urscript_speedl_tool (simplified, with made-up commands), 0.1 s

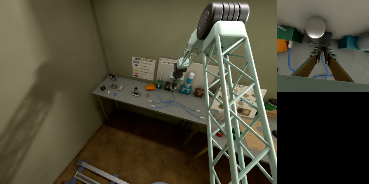R 381 758 857, 10 95 31, 94 0 -33, 13. Base. Camera 1588, 0 69 72, 100 0 0

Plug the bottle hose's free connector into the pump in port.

speedl(in_tool([0.000, 0.000, 0.000, 0.00, 0.00, 0.00]), a=5)
rq_move(255)
set_base([0.000, -0.002, 0.01])
